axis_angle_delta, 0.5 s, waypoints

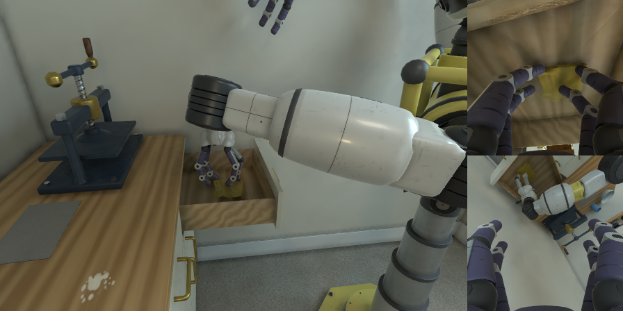R 654 87 1360, 39 42 -82, -20 91 36, 202, tips 29 -117 235, 29 116 235, -29 116 235, -29 -116 235. L 771 203 709, -13 16 -98, -84 -54 2, 71, tips 29 84 234, 29 -13 234, -29 -38 234, -29 50 234. Camera 82 948 1350, 56 -69 -46, -78 -62 -1

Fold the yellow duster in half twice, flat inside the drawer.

right position: 0.0 0.0 0.0; thumb: 0.0 0.0 0.0; index: 0.0 0.0 0.0; middle: 0.0 0.0 0.0; ring: 0.0 0.0 0.0
left position: -0.1 0.0 1.2; rotation: 0.33 0.87 -0.38 0.3; gripper: 7.4; thumb: 0.0 0.3 0.1; index: 0.0 -0.1 0.0; middle: 0.0 0.0 0.0; ring: 0.0 0.0 0.0
